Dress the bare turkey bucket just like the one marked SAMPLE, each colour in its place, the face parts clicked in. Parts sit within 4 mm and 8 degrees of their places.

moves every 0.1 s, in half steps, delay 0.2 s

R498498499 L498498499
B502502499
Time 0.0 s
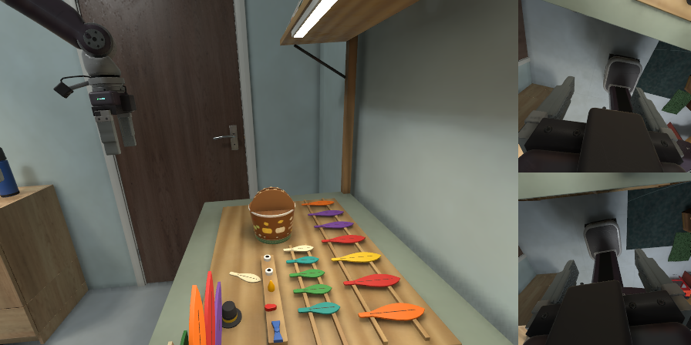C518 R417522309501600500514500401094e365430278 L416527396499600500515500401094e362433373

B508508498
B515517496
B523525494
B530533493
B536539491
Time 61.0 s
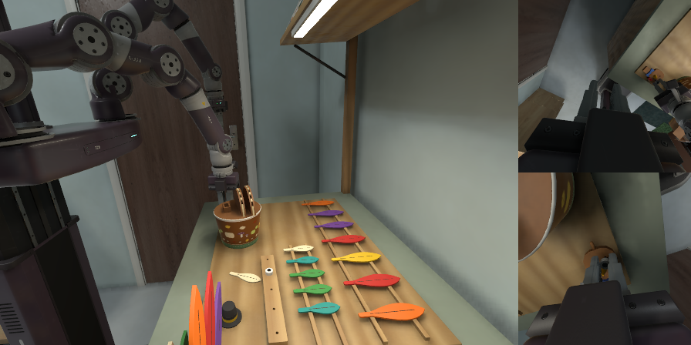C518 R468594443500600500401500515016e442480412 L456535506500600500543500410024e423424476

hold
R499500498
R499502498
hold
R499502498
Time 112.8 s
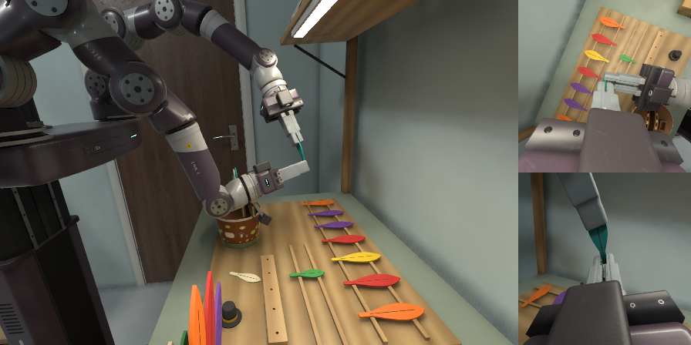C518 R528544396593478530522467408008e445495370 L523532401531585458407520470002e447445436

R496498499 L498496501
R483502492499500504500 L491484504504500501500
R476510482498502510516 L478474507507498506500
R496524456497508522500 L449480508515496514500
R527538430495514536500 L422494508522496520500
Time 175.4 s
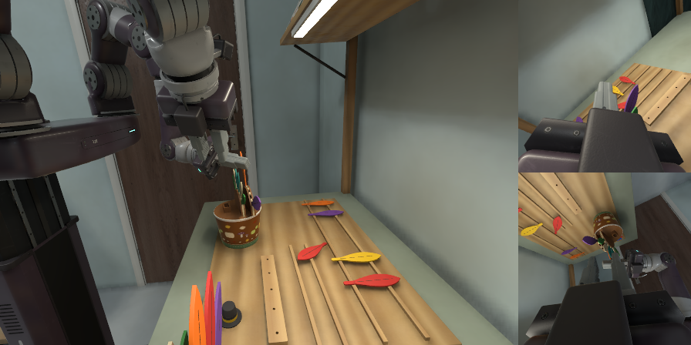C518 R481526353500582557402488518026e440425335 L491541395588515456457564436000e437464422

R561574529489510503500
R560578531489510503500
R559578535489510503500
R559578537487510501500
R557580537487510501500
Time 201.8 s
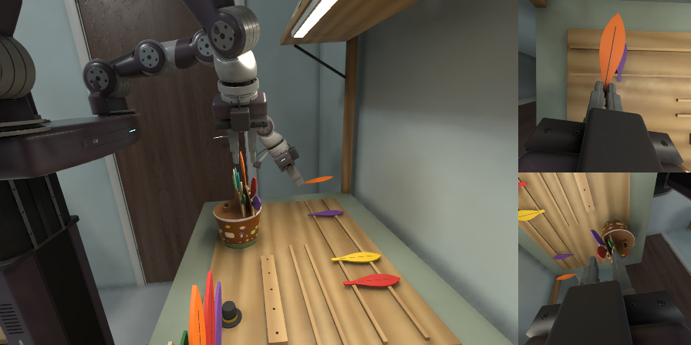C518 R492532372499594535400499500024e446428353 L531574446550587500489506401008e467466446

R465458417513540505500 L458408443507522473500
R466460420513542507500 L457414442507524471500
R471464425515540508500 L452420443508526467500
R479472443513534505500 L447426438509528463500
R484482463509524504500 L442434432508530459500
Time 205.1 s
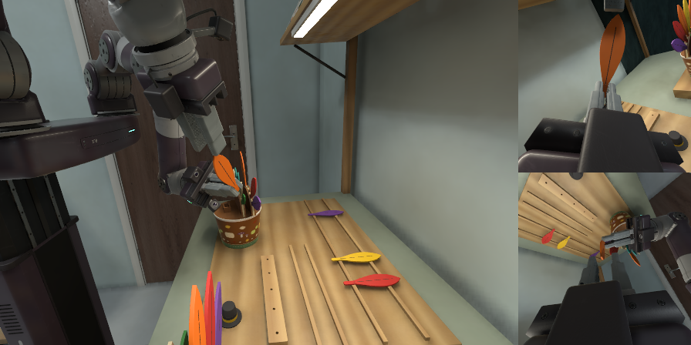C518 R481521344514586549413486548024e431419335 L487543362576490436455563437008e446481396

R504520509
R501512506
R497504503498500500476
R497498503
hold
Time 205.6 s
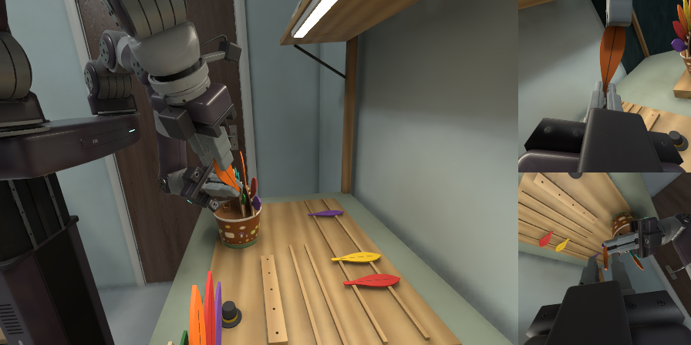C518 R483527346513586550413485548021e435423334 L487543362576490436455563437008e446481396

L498498501500502500500
L498498501500502500516
hold
hold
hold
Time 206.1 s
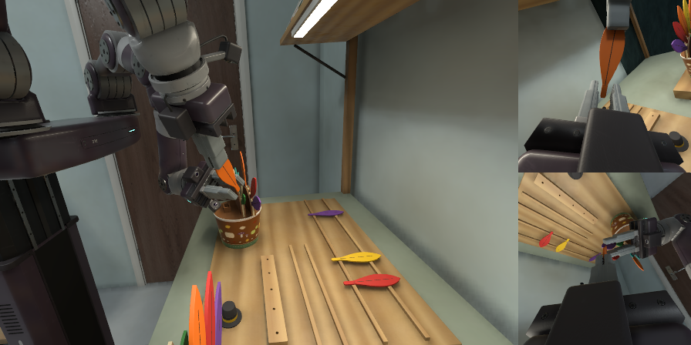C518 R483527347513586549413486548002e435423335 L487543362576490435455563437024e446481397

L495498505
R495490503498496500500 L481500518501500504500
R497482512494490499500 L467498535502498511516
R504486544488478497500 L458488562503496521500
R510498579486466497500 L457478584503492530500
R516502596484460496500 L465470601504484534500
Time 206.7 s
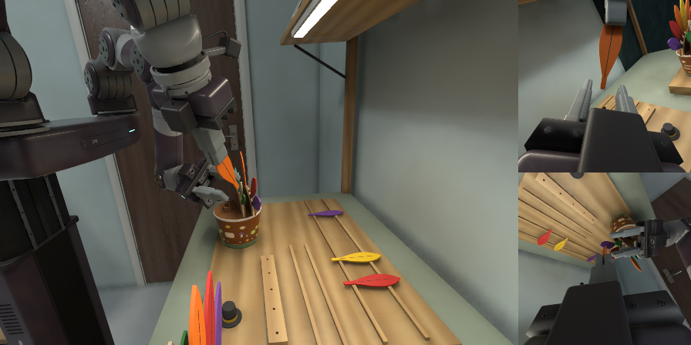C518 R483525348511587547411488544002e435421336 L483543367577495436452561438040e446480397

R519500599487460495500 L480468606502478533500
R519496597487460495500 L496468608501474531500
R520494595485462494500 L506470611500470533500
R520498595483460492500 L520472612498464534500
R520508594482460491500 L532478613498460534500
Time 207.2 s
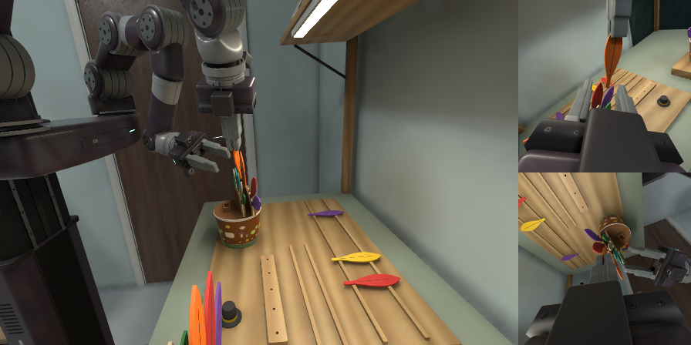C518 R488525373498593536401494510002e439422351 L477536394584522450446547430040e449462408

R519532583482462491500 L545486610496458534500e487406585
R515554565482468491500 L556496606493458535500e476414583
R506556543487478493500 L567506597491460535500e478430573
R499544522495490495500 L572516585491462535500
R498526508 L577528572491464535500
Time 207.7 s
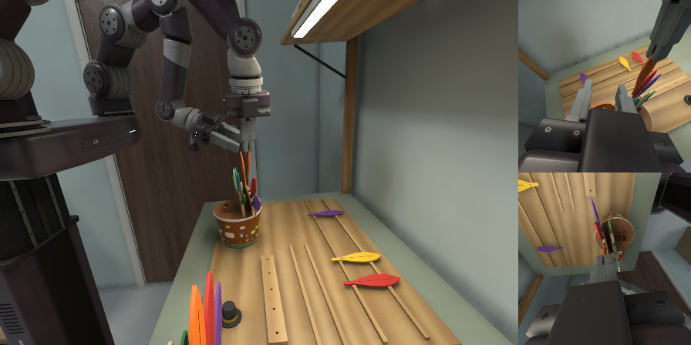C518 R494533394495598518403499478002e446429368 L489533422585548479462528412040e448439430

L579538563490468535500
R499500498500500500500 L578550550490472533500
R498498500 L577562539490476533500
L574572526490480531500
L568580517491482529500
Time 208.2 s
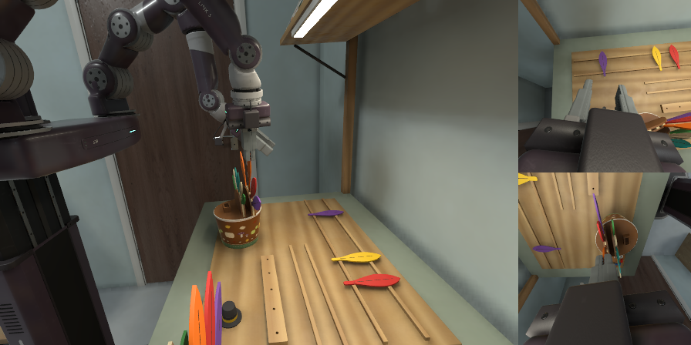C518 R494538396497598517403501475002e448433371 L510544439570571496483511402040e450435442

L563586505491484527500
L554586497494488525500
L537570493496492517500
L523552491497494512500
L516542492498496510500
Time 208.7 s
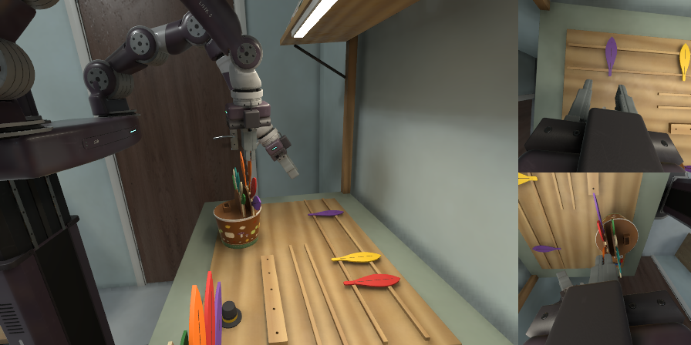C518 R494538396497598517403501475002e448432371 L527567442551586499495502400040e462454444

L515540487496496509500
L518552486497496512500
L523574481500492518500
L524584479501490521500
L518570486503490515500
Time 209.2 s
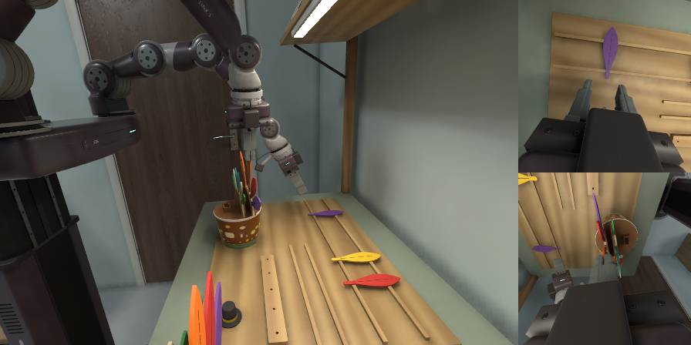C518 R493538396497598517403501475002e448432371 L532581439540591498499498400040e467469442

R496498499 L510544492502494509500
L503518497
hold
hold
hold
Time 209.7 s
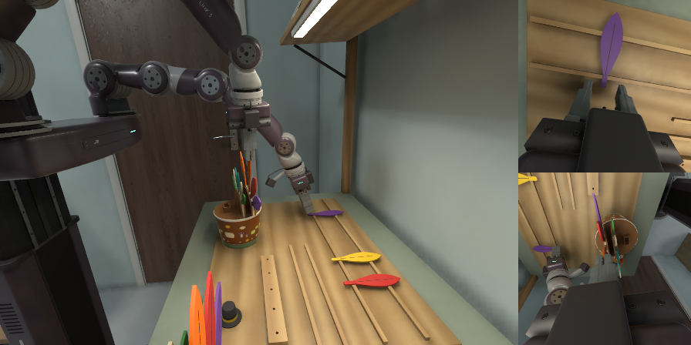C518 R493538396496598517403501475002e448432371 L536594437530595502505500400040e468491440

hold
hold
R499498498
hold
hold
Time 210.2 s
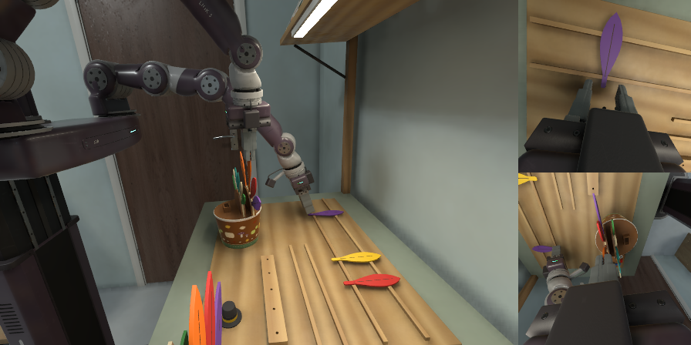C518 R494538396496598517403501475002e448432371 L536594437531595502505500400040e468491439

hold
R498500501500500500509
R497500503 L498500501
R495500505
R495504505 L498502501
R497506503 L500502500
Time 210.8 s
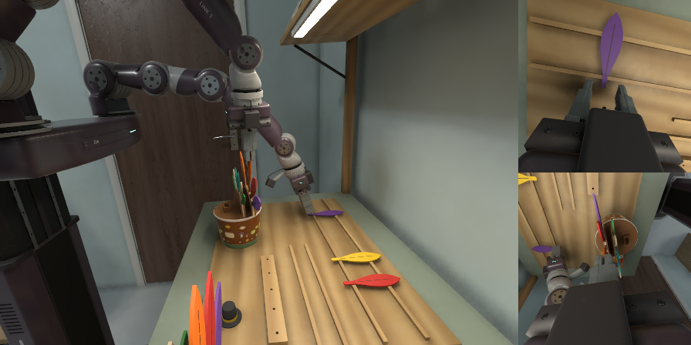C518 R494538396496598517403501475002e448433371 L536594437530595502505500400040e468492440

L502504500
L502504500
R500498500 L500506500
R500500500 L500504500
R498504501 L498504500
